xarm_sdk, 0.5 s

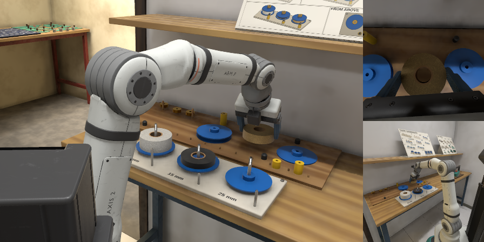R 449 -431 57, 42 -27 -87, -54 -84 0, 89. Base. Camera -397 -123 438, 92 -9 -38, -9 -100 3
arm.set_servo_cartesian([448.8, -430.6, 56.7, 179.9, -30.1, -32.4])
arm.set_gripper_position(689)
base.move(0.0, 0.0, 0.0)

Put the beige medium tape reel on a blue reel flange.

arm.set_servo_cartesian([346.1, -386.4, 99.3, 180.0, -29.9, -32.4])
arm.set_gripper_position(604)
base.move(0.4, 0.0, 0.0)
